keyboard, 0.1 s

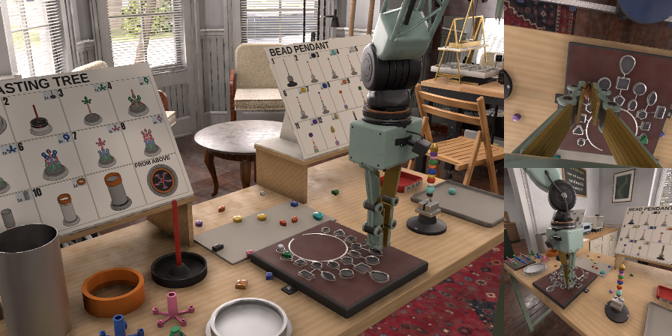R 246 497 958, 0 100 0, -77 0 -64, 11. Base. Camera 559, -1 34 94, 100 2 0

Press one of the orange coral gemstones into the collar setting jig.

> f2 x6
